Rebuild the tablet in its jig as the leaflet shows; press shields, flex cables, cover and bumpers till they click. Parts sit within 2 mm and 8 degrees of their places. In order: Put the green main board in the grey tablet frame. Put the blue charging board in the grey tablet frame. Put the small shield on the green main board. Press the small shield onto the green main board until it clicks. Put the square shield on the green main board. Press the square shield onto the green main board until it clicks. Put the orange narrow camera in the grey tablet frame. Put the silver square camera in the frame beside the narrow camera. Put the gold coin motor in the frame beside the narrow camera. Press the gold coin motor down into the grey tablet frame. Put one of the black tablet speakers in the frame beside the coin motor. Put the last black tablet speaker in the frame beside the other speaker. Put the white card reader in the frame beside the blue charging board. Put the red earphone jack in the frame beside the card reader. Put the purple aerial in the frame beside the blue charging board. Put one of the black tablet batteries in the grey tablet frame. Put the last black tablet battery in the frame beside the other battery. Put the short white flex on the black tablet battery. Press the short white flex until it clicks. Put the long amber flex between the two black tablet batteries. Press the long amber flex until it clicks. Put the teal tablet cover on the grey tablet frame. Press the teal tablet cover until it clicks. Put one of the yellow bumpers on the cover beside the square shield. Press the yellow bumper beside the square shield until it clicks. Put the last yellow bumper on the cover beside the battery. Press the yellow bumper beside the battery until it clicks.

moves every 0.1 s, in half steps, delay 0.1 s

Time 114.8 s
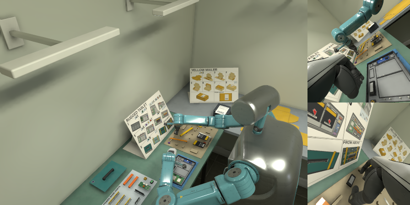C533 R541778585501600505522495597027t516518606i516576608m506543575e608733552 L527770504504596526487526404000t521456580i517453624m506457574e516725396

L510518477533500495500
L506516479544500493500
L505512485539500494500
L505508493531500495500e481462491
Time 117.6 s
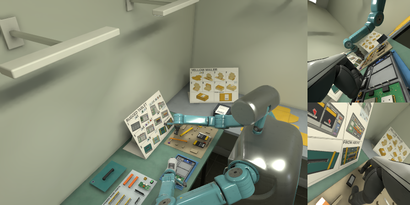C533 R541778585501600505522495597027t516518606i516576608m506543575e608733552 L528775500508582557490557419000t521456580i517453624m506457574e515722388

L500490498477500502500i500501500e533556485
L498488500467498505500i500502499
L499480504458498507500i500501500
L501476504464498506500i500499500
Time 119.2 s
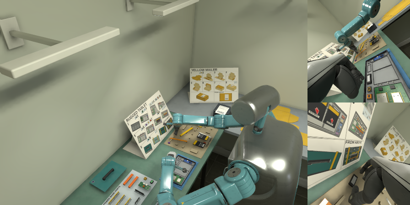C533 R539779585500600502522498597027t516518606i516576608m506543575e606733551 L523766490503598521488521403000t521456580i518453624m506457574e516719383

R496508499498500500500 L443498407479500503500
R498508500 L444500409479500503500
R500508500 L449500418481500503500
R500508500 L457500430484500501500
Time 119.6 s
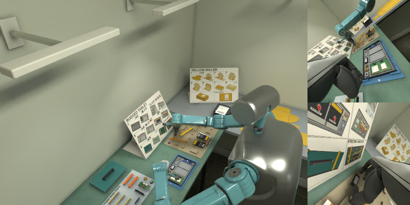C533 R538781585500600501523499597027t516518606i516576608m506543575e605733550 L511766470501600507487507401000t521456580i518453624m506457574e517712372

R502508502498500502500 L467500444488500500500
R500508502 L475500457
L486500477
hold
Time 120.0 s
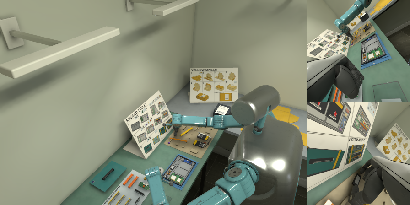C533 R539783585500600500523500597027t516518606i516576608m506543575e606733550 L505766459500600500487500401000t521456580i518453624m506457574e519710367

L500500500
Rt500502500i500497500
Rt501505500i501495500
hold
Ri501495500
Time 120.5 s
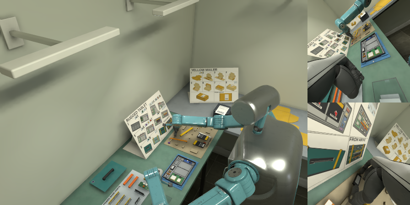C533 R538783585500600500523500597022t516520606i517573608m506543575e606733550 L505766459500600500487500401000t521456580i518453624m506457574e519710367

Ri500495500
Rt500501500
Rt500498500i500499500
Rt500500499i501498499m500500498
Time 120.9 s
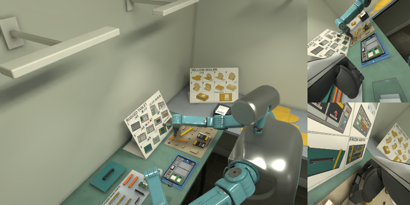C533 R538783585500600500523500597019t517522607i517569608m506543575e606733550 L505766459500600500487500401000t521456580i518453624m506457574e519710367

Rt500503499i501496498m500500497
Rt500504499i501496498
Rt500506499i500494498m500500497
Ri501493498m500500497
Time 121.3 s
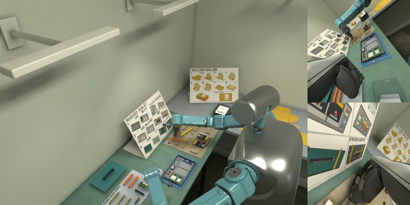C533 R538783585500600500523500597019t517522607i518569607m506544572e606733550 L505766459500600500487500401000t521456580i518453624m506457574e519710367

Rm500500497
Rm500500497
hold
Rm500500497
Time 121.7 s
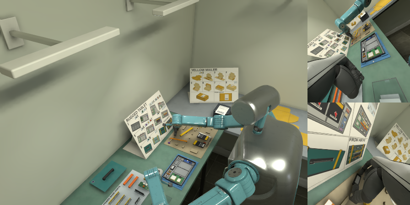C533 R538782585500600500523500597018t517522607i518569608m506544568e606733550 L505766459500600500487500401000t521456580i518453624m506457574e519710367

R500492498
R501476496t500505498m500500497
R500466488500492500500
R498470477500478500500
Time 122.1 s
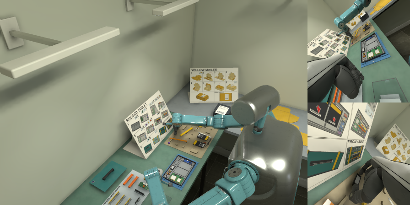C533 R539778584500600500521500598018t517522607i518569608m506544565e607733551 L505766459500600500487500401000t521456580i518453624m506457574e519710367

R498480465500464498500m500501498
R497488459500454498500
R496490451500448500500e539508523
R497492447500446500500
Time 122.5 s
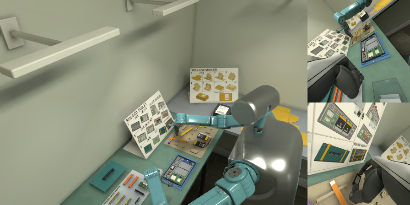C533 R538775576500600500490500599019t517522607i518569608m506545563e613735555 L505766459500600500487500401000t521456580i518453624m506457574e519710367

R497494443498442500500 L500500500
R496496440498438500500
R496498440498436500500
R496498440498434500500
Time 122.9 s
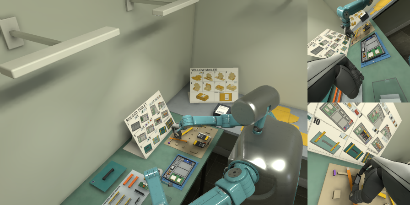C533 R537774564501600500448500585019t517522607i518569608m506545563e621736558 L505766459500600500487500401000t521456580i518453624m506457574e519710367

R496500439498432500500e529492519
R494500438500432500500e525488520
R494498440500430500500
R496500440498428500500
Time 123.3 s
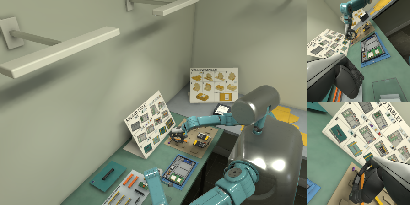C533 R536774551501600501413500550019t517523607i518569608m506545563e626734562 L505766459500600500487500401000t521456580i518453624m506457574e519710367

R496500440498428500500
R496500440498430500500
R496500439498430502500
R496502439498432500500
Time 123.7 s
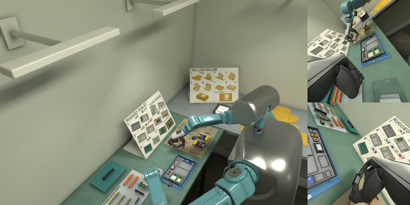C533 R535774538501600501400501500019t517523607i518569608m506545563e627732564 L505766459500600500487500401000t521456580i518453624m506457574e519710367

R496502440500432500500
R496502440500434500500
R495502444498436500500
R496504449498440500500
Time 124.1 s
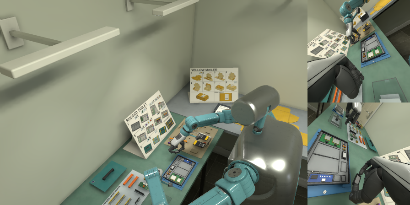C533 R534775525501600501411501454019t517523607i518569608m506545563e621730563 L505766459500600500487500401000t521456580i518453624m506457574e519710367

R496504453500444500500
R497506457500446500500
R498508463500452500500
R497512467498458500500
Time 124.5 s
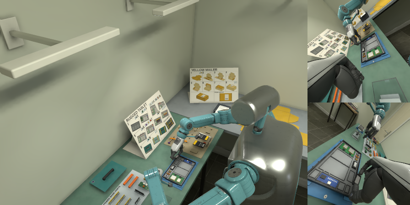C533 R534776516501600501435501424019t517523607i518569608m506545563e614729560 L505766459500600500487500401000t521456580i518453624m506457574e519710367

R498518477500470500500
R500526488500484500500
R503524496500496500500e499502496
R502514500
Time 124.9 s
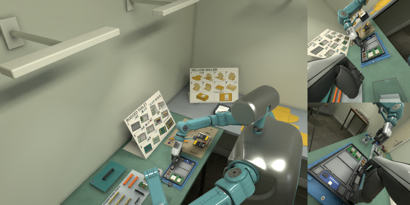C533 R534780513501600500447501415019t517523607i518569608m506545563e611730557 L505766459500600500487500401000t521456580i518453624m506457574e519710367

hold
hold
hold
R498500500499502496500
R496502499497504493500t500504497i500495498
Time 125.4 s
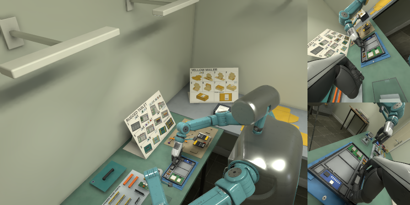C533 R534781513501600500446501416019t517523607i518569608m506545563e611730557 L505766459500600500487500401000t521456580i518453624m506457574e519710367

R494504499497504493500t500503498
R498506500497502495500t500502499i500496499
Rt500501500i501498500
R500504500500500498500t500499500i501500500
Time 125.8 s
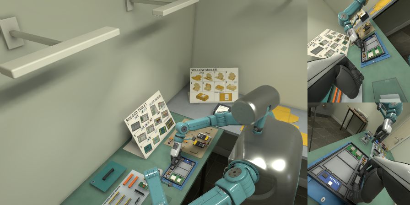C533 R533781513505600498445501417019t517523607i517569608m506545563e610730556 L505766459500600500487500401000t521456580i518453624m506457574e519710367

Rt499498500i500501500
Rt500497500i500502500
R500500500t499497500i499503500
Rt499496500i499506500m500499503
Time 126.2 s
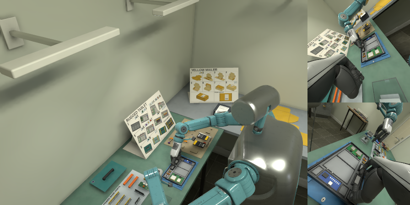C533 R533782513506600498445502417022t517520607i517570608m506545563e609730556 L505766459500600500487500401000t521456580i518453624m506457574e519710367

Rt499498500m500500506
Rm500500506
Rm500500506
Ri500501499m500500505
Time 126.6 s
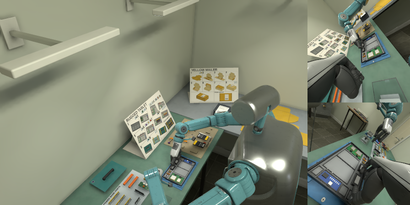C533 R533782513506600498445502417026t516518607i516575608m506544568e609730556 L505766459500600500487500401000t521456580i518453624m506457574e519710367

Rm500499505
hold
Rt500501499
Ri499500500
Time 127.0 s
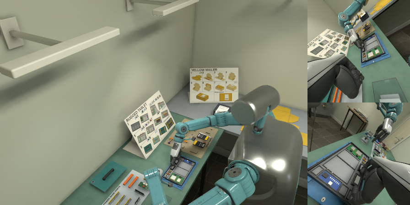C533 R533782513506600498445502417025t516519607i516575607m506543574e609730556 L505766459500600500487500401000t521456580i518453624m506457574e519710367

hold
Ri499500501
Ri500500501
hold
Ri500499500
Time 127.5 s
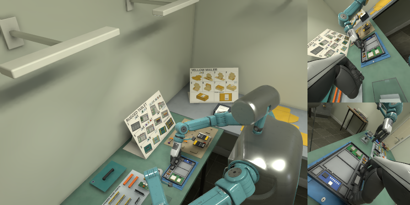C533 R533782513506600498445502417025t516519606i516575608m506543574e609730556 L505766459500600500487500401000t521456580i518453624m506457574e519710367

R502488502t501504500i501495500 L506502511
R505468509500502500500 L513502529
R517460531500512500500t501504500i501495500 L526504551508500499500e489510529
R534468563500524502500i500497500 L535506567520500499500
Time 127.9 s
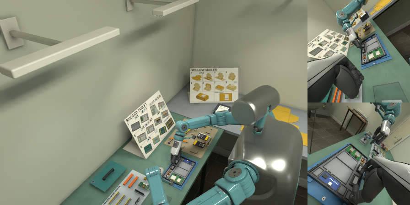C533 R535777515506600498442502419019t517522606i517570608m506543574e611728559 L507767464501600502487502401000t521456580i518453624m506457574e517711371

R549478592500536502500 L543508582531500497500
R561488608500544500500t500502500 L551512596539500494500
R564494614502550500500t500499500i500498500 L553512604543500495500
R564498616502552502500t500501500i501497499m500500497 L553512604545500495500
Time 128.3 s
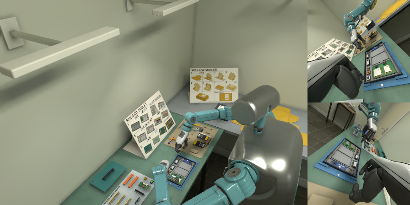C533 R546773537504600497420501440016t517524606i517568608m506543574e632725569 L518769485504596527488528405000t521456580i518453624m506457574e518720378

R564500616502554502500t500499500i500499500m500501500 L552514602545500495500
R566502617502556500500t500503499i500498499m500500499e600464523 L549518595545500495500
R562502612502556500500t500502500i499502500m500500502 L543520580539500494500e514546551
R559500607502552500500 L534522563531500497500e517540543
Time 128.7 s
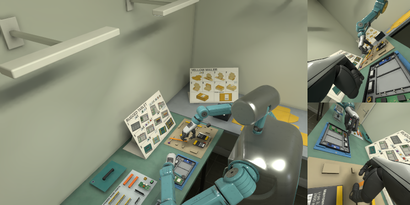C533 R560773561501600498403501476014t517525606i517566607m506543573e653718574 L528772505508583555489556418000t521456580i518453624m506457574e521733389

R558500603502550500500 L523522546522500500500e531550534
R559502607502552500500 L513524529e535550520
R559506607502552500500 L506522513504498499500e527534511
R554508600502550500500 L501516504
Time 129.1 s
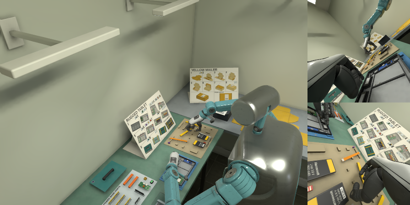C533 R572774583500600498401500514015t517526606i517569607m506543574e666711574 L532776513508577564490564424000t521456580i518453624m506457574e527741394

R547512583502546500500 L502510502500500500500
R534520563502542498500 L500506500
R522520540502532498500 L500506500
R509512518502518500500 L500506498
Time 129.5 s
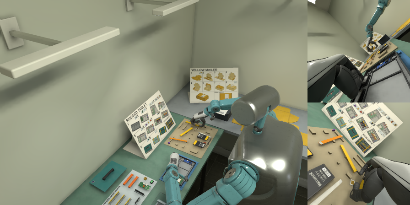C533 R580777597500600499409500542015t517526606i517569607m506543574e670710573 L532777513508577564490564424000t521456580i518452625m506457574e529743394

L502504498i499500500
L503504496
R500502500
L502504498
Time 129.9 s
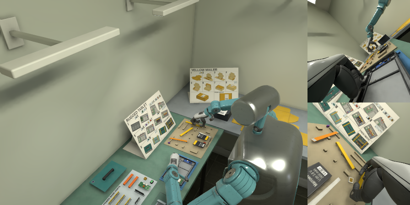C533 R580778598499600500411499545015t517526606i517569607m506543574e671710573 L532778512508577564490564424000t521456580i517451625m506457574e529743394

L504502499
L504492499496500501500
L504484499492502501500e465460504
L500484500488502502500e472464508
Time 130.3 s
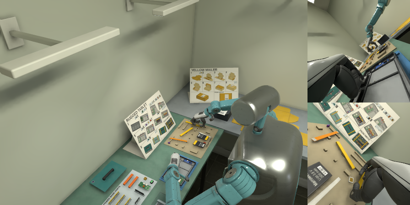C533 R580778598499600500411499545015t517526606i517569607m506543574e671710573 L533776512508578562489562422000t521456580i517452625m506457574e525738394

L500490502486500502500e482478511
L499490504484498501500e492492511
L499492504482498501500e502506511
L499492504481500503500e504506513
